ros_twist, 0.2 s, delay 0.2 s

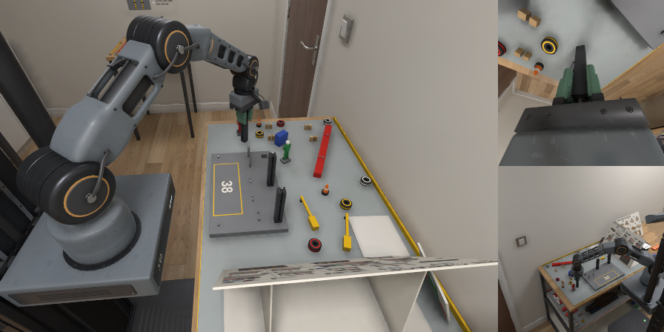R 406 460 113, 0 0 -100, -71 -70 0, 20. Base. Camera 347 -345 609, 7 74 -67, 100 -9 1

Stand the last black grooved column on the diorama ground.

twist: {linear: {x: 0.012, y: -0.016, z: 0.065}, angular: {x: 0.04, y: 0.02, z: 0.15}}
gripper: {position: 0.000}
cmd_vel: {linear: {x: 0.000, y: 0.000}, angular: {z: 0.00}}
